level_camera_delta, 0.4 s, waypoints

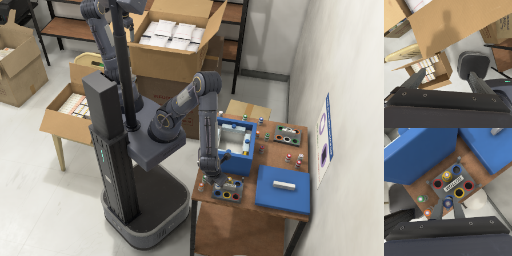R 148 1338 967, 24 94 25, 72 0 -70, 22. L -359 1144 1859, 0 100 0, 71 0 -71, 110. Base. Camera 1436, 2 72 70, 100 -2 0

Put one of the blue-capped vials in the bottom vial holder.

R502529495500502500492 L500500500 B500500500
